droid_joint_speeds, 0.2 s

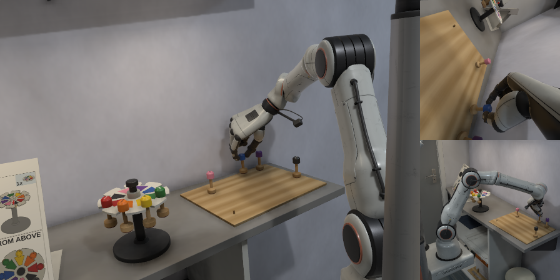R joints 29 21 88 29 74 -156, 697 -179 87, 49 -14 -86, 26 96 -1, 3, tips 20 51 176, 26 91 178, 7 61 97, -14 57 87, -30 57 78. Torso joints 375. Base. Camera -257 548 469, 82 -51 -26, -55 -83 -10

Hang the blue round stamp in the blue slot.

[-0.02, -0.12, -0.13, -0.19, 0.27, 0.08, 1.00, 0.000, 0.000, 0.000, -0.007, -0.002, 0.001, 0.004, 0.000, -0.018, 0.000, 0.006, -0.014, -0.003, 0.005, -0.012, 0.000, 0.000, 0.000, 0.00]
